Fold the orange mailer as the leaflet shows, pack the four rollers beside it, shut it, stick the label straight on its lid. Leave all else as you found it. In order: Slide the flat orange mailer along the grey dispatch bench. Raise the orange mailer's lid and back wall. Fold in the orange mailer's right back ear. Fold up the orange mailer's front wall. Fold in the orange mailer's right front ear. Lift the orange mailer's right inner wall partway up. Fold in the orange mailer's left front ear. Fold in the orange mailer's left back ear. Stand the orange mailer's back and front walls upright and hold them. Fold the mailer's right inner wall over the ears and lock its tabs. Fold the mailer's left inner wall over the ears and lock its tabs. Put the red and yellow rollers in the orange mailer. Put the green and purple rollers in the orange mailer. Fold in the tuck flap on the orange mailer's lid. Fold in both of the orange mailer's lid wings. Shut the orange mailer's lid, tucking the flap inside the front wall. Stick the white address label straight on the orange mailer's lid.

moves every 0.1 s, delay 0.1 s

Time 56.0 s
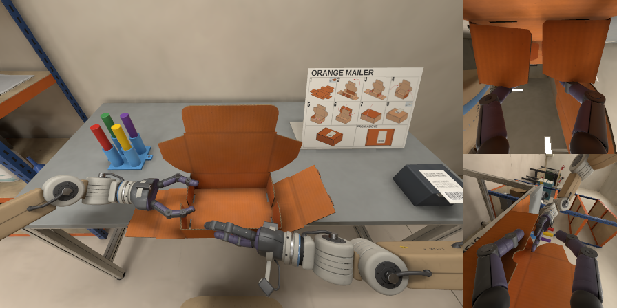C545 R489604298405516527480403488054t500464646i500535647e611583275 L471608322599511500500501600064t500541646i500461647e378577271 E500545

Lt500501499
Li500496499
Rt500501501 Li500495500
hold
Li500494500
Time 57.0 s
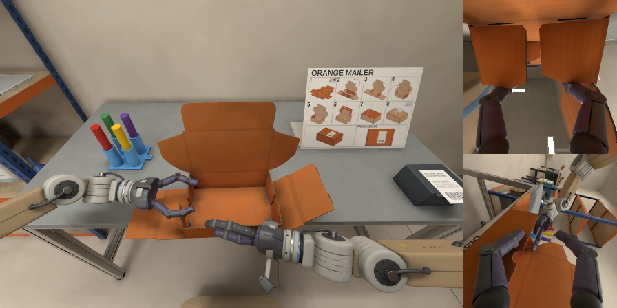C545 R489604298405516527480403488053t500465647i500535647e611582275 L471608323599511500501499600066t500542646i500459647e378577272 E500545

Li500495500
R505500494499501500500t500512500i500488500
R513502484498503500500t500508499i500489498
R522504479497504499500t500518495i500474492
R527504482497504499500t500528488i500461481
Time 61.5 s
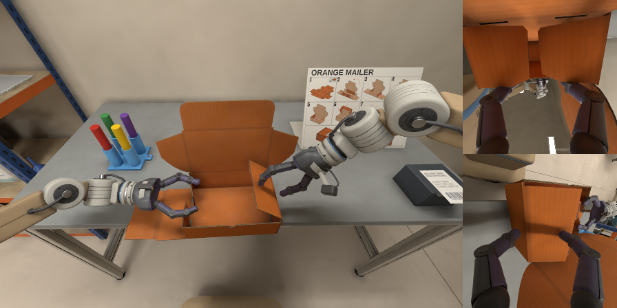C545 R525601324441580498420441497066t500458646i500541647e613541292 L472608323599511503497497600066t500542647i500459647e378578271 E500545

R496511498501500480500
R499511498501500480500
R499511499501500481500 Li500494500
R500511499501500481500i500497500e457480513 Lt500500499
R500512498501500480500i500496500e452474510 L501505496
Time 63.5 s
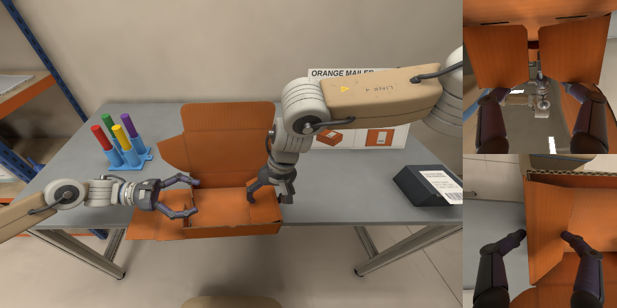C545 R524616324496600500400496496058t500469646i500544646e573525306 L472608323599511503497497600067t500542646i500458646e378578270 E500545

R505507499500500498500t500505500 Lt500500501
R505507500500500498500t500506500
R505507500500500498500t500506500 Li500496501
R505507499t500506500
R505507498t500506500
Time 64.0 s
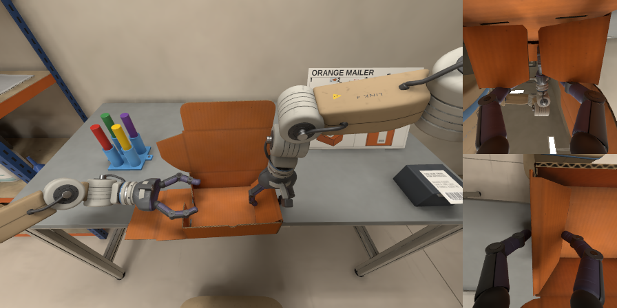C545 R526620325500600500400500496050t500478646i500545646e572526306 L472608323599511503497496600068t500542647i500458647e378578270 E500545

R505506499t500505500 Li500497500
Rt500505500i500499500 Lt500496499i500505499
R502500499t500505500 Lt500492499i500512498
Rt500505500 Lt500489498i500516497
Rt500505500i500499500 Lt500494499i500508499
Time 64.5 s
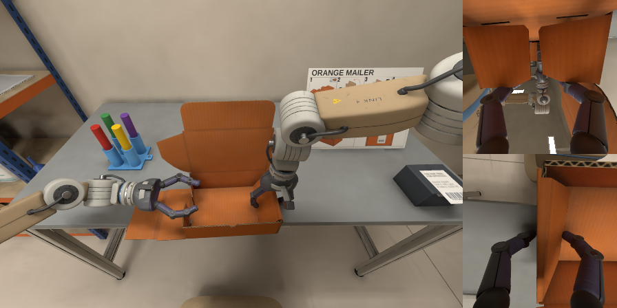C545 R528622325500600500400500496043t500486646i500546646e573528307 L472608322599511503497497600056t500537646i500465646e378578270 E500545

Rt500505500 Lt500501500i500499500
Rt500503500 Lt500504501i500494501
Rt500508496i500485499 Lt500505501i500492501
Rt500518490i500467495 Li500492501
Rt500527483i500452487 Lt500503500i500492501
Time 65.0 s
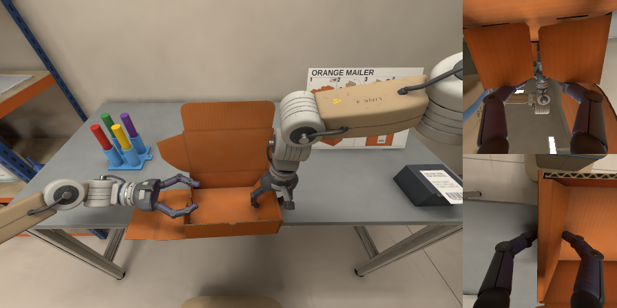C545 R528622324500600500400500496035t500491646i500542646e573528306 L472608322599511503497496600051t500537646i500469646e378578270 E500545

Rt500526483i500462488
Rt500530482i500463486 L500504498t500502500i500494500
Rt500530483 Lt500502500
Rt500525486i500475490 Li500496500
hold
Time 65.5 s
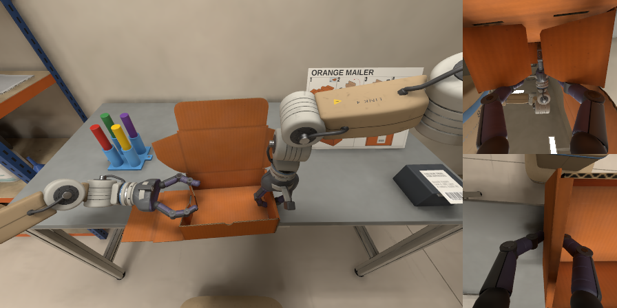C545 R528622325500600500400500496003t500502642i500522643e573528307 L472608322599511503497496600059t500539646i500464646e378578270 E500545

Ri500472488
Ri500471487
Rt500515491i500480493 Li500497500
Rt500504498i500495499
Rt500499500i500501500
Rt500497499i500503500
Rt500492500i500507500
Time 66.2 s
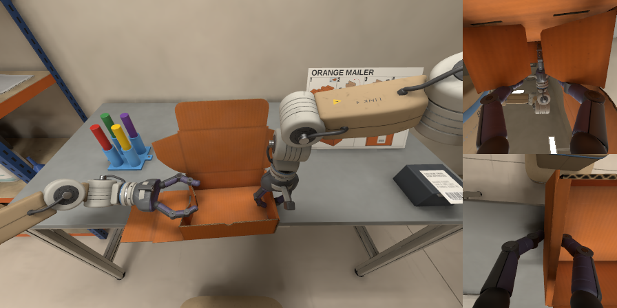C545 R528622324500600500400500496007t500501644i500524645e572528307 L472608322599511503497496600060t500539646i500463646e378578270 E500545

Rt500477500i500515501
Rt500472500i500511501
Rt500479501i500504501
Rt500491502i500496501
Ri500492501
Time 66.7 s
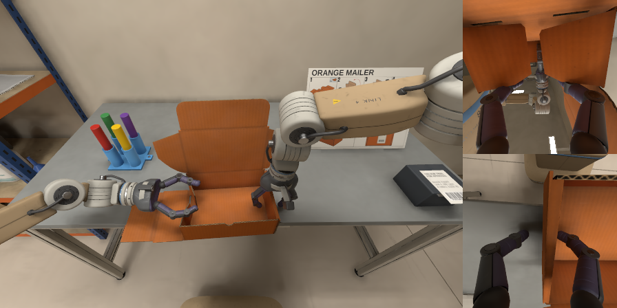C545 R528622324500600500400500496047t500472645i500535646e572528307 L472608323599511503497496600060t500539646i500463646e378578270 E500545

hold
hold
R499496499i500498500
R495485499
R493473499500500502500
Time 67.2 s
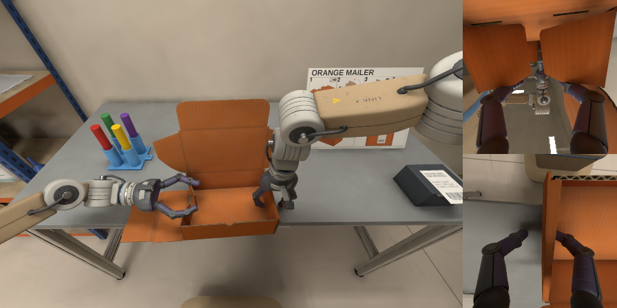C545 R527621324500600500400500496040t500472646i500528647e572528306 L472608323599511503497496600060t500539646i500463646e378578270 E500545

R496462498500500508500
R501460499499500515500
R503464499499500522500
R501473499499500526500e556506485
R498481499498500527500e554514483
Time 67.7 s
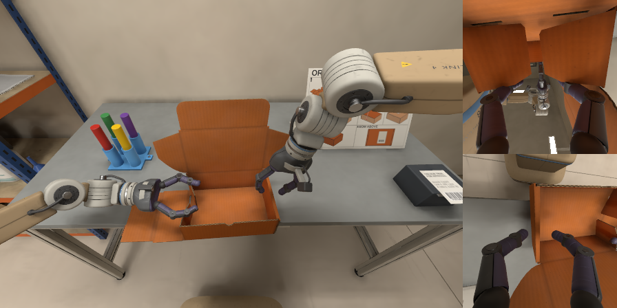C545 R525602324474597500404474496040t500472646i500528647e587521303 L472608323599511503497496600060t500539646i500463646e378579270 E500545

R494488499498500527500
R489493499499499528500
R488498499499500526500
R492506499499500518500
R496512499500500509500
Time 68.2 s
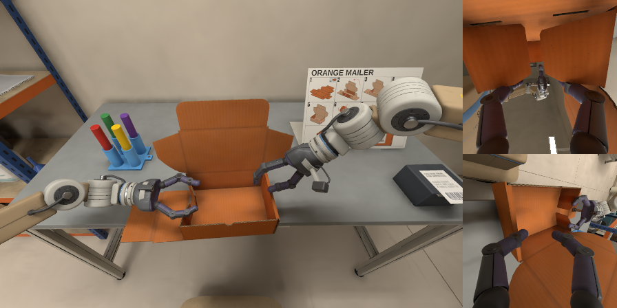C545 R519597324433574497426433497040t500472646i500528647e610534294 L472608323599511503497496600060t500540646i500463646e378578270 E500545

R498515499500500505500
R500514499
R501513499
R500512498t500492502
R500510498t500487503
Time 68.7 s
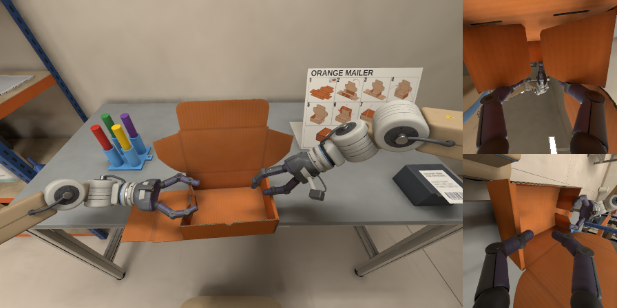C545 R518603325428569498431428497029t500482643i500528647e612541293 L472608323599511503497496600060t500540646i500463646e378579271 E500545

Rt500484504
Rt500481504
Rt500478505
Rt500476505 L500500499
Rt500474505 L501490500498498500500
R499503498499500500500t500472505 L500481500495496500500t500501500
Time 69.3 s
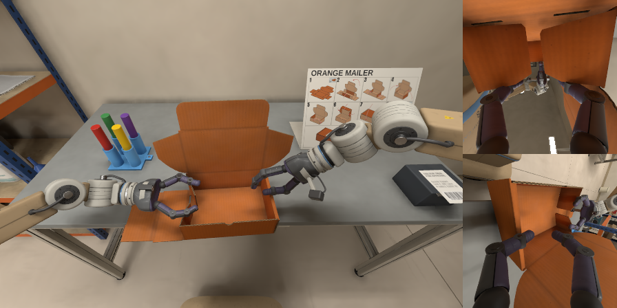C545 R518603325428570498430428496029t500482643i500528647e612541293 L472608323599511503497496600060t500540646i500463646e378579271 E500545

R497488499499499498500t500470504 L492482498490493499500i500498500
R493478500500498494500t500472503 L480490492484490499500t500501500i500498500
R484482502501498486500 L460496482479486499500t500501500
R476492502501499478500t500508500e444464526 L447501474476484499500
R470501503502499472500t500518499 L448504470475484497500
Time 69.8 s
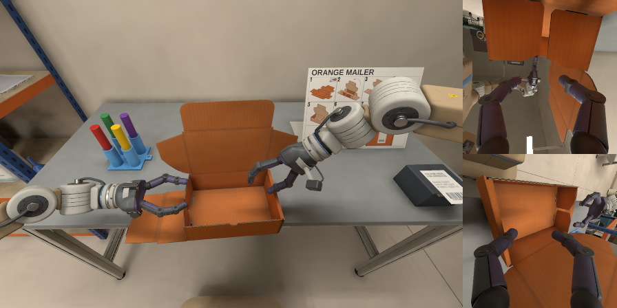C545 R515597325437577496423437495060t500452647i500528647e605533297 L463602319598514517481520596065t500541646i500460646e368575257 E500545

R469513504503500471500t500518499 L458506470475484494500
R475534503502501474500 L468507472476483492500
R483550502502501478500t500504499 L475508472477482491500
R492552500502500488500 L480510472478482490500
R499544499 L483510472479482489500
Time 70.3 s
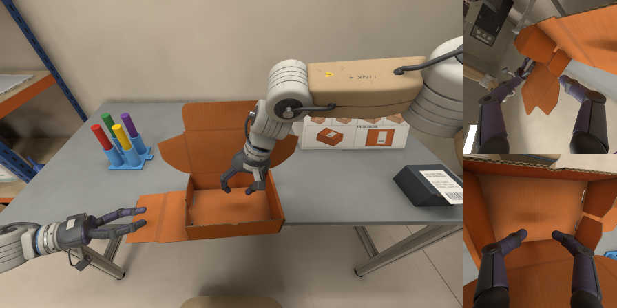C545 R503611327480598498402480494041t500471646i500528647e564526306 L442606305590518540459563565065t500541646i500460646e357555237 E500545

R502530499 L487510472479482489500
R502517499 L489512472478482489500
R500508498 L492515474479482488500
R499507498t500497502 L495520477480482486500
L499528480482483484500
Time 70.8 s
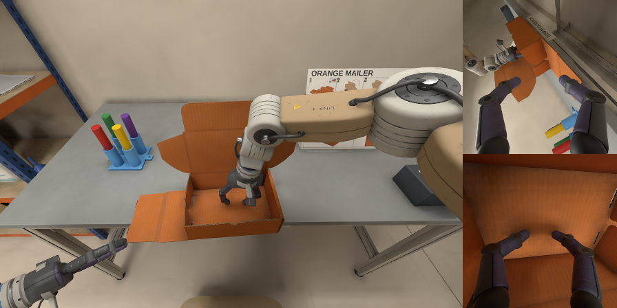C545 R502624328484599500402484494037t500474644i500528647e559534307 L433613291577522560460590518065t500541646i500459646e356548235 E500545

Rt500496503 L503536483484484484500e512542474
L505540490488488486500
Rt500495503 L508542501493492490500
Rt500495503 L513544515498496495500
L515539522500499498500
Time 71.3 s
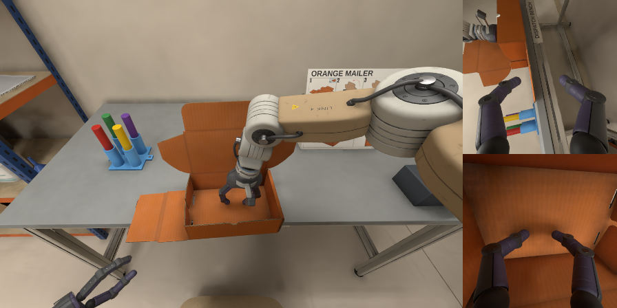C545 R502624328485599500401485494038t500474645i500528647e558534307 L434633286565519573486598486065t500541646i500459646e363570222 E500545

Rt500494503 L509521515
L503505504
hold
Rt500493503
hold
